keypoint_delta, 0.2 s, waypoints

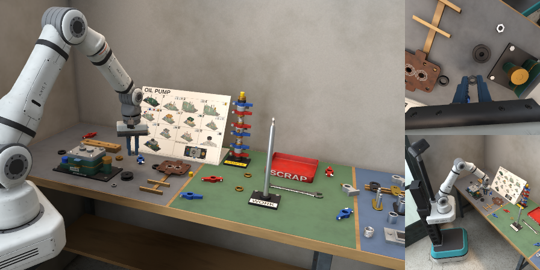R -250 566 1299, 0 100 1, -97 0 -22, 16. Base. Camera 1459, 1 35 94, 100 -3 0

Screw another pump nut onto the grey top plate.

R391473500469500511533500488
